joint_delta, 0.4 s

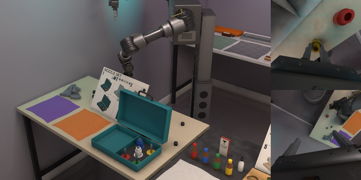R joints 147 -2 -144 95 -29 52 -172, 520 -85 552, 0 0 -100, 0 100 0, 110. L joints 72 12 -124 87 -52 -16 -22, 441 133 44, 0 0 -100, -12 -99 0, 27. Torso joints 919. Base. Camera 397 2316 1230, 0 -88 -47, -100 1 -2

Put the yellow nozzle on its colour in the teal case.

R500500500501500500500500 L523509511538478500523493 B500500500
